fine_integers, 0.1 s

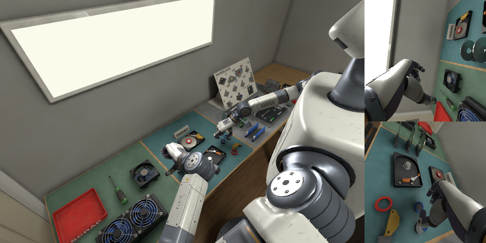R 400 -280 41, 0 1 -100, 70 71 1, 26, tips 16 18 107, 16 76 107, 6 44 75, -10 40 66, -22 39 60. L 470 148 252, 57 27 -78, -62 76 -19, 56, tips 15 2 125, 15 -95 126, 6 -44 74, -10 -40 66, -21 -39 60. Base. Camera 160 446 837, 45 -60 -66, -82 -57 -4
40010,-27993,4084,11940,29048,143,2643,1611,1843,10662,1631,7574,10725,589,4397,7457,-994,4038,6590,-2160,3933,5981,47017,14848,25238,-9076,22857,578,5570,1535,157,12464,1513,-9468,12554,598,-4359,7393,-975,-4044,6591,-2130,-3863,5957,0,0,0

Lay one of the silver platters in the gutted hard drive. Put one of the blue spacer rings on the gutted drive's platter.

39959,-28009,3820,11946,29028,137,2697,1658,1790,10667,1632,7587,10727,590,4399,7468,-1001,4069,6593,-2139,3933,5995,44146,10968,21099,-6327,22273,681,5562,1538,181,12459,1517,-9487,12552,599,-4360,7404,-978,-4053,6599,-2107,-3860,5963,-4,-16,1
